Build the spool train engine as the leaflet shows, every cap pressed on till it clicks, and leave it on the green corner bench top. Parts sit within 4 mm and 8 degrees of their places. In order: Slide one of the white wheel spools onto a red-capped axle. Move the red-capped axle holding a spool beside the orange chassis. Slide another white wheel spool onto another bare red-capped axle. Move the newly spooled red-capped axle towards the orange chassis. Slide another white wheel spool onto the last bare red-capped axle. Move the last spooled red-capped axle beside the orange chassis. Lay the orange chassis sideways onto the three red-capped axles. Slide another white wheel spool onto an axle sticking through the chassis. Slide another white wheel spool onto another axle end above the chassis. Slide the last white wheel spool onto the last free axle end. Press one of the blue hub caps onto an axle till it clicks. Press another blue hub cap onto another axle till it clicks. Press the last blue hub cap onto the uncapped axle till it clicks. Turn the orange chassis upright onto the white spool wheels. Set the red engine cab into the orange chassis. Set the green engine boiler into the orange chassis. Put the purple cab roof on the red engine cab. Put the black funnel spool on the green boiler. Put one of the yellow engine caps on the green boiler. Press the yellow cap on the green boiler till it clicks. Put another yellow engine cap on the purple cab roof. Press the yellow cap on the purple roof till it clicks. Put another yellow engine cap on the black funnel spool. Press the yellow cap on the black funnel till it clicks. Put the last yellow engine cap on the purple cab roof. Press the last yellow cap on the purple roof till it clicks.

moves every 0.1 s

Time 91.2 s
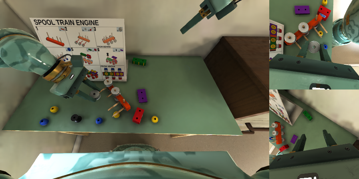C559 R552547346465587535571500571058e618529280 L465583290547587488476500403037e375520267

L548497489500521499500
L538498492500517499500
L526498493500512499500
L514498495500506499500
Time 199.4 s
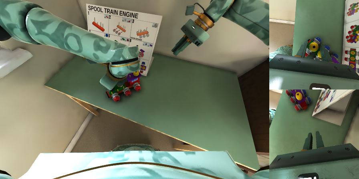C559 R551576347451587491482500598013e611536288 L470589309456586525550500587042e426519302

L499487500
L499487499
L499490499
L500495500
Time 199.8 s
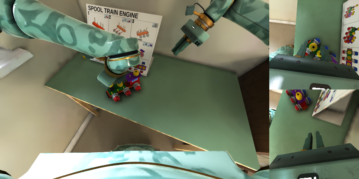C559 R551576347451587491482500598013e611536288 L470584309456586525550500587042e425515301

L500498500
hold
L500499499500500500471
hold
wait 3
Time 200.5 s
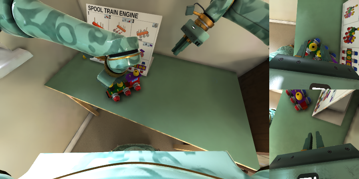C559 R551576347451587491482500598013e611536288 L470584309456586525550500587042e425515301

hold
hold
hold
hold
L500502500
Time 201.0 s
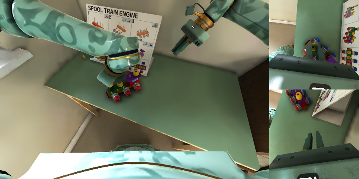C559 R551576347451587491482500598013e611536288 L470584309456586525550500587013e425515301

L500504500
L500505499
L500505499
L499505499
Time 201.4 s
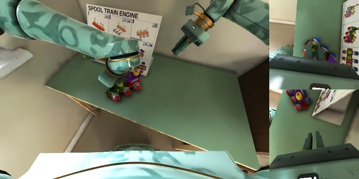C559 R551576347451587491482500598013e611536288 L470585310456586526550500587013e425516302

L499505500500500500500
hold
hold
hold
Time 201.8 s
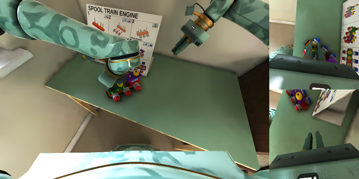C559 R551576347451587491482500598013e611536288 L470585310456586526550499587013e426516302

hold
hold
L496489503
L491477508500502500500
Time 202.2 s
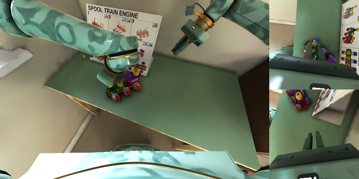C559 R551576347451587491482500598013e611536288 L469582311456586526550500587013e425515301

L481481521500511500500
L471494533500520500505
L466506539500523500500
L467511539500524500505
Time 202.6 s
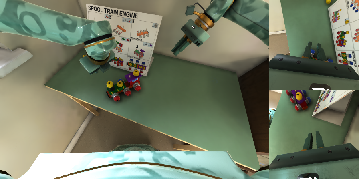C559 R551576347451587491482500598013e611536288 L457581325465586536573500569023e410511295

L468513538500524500500
L468513538501525500505
L468513538501525500500e465513479
L468514538500524501505
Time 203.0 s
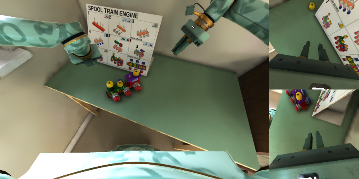C559 R551576347451587491482500598013e611536288 L443587342481587546593500538033e393517287

L468514538500524500500
L468514537501525500504
L468513537501525500500
L469513537501524500505
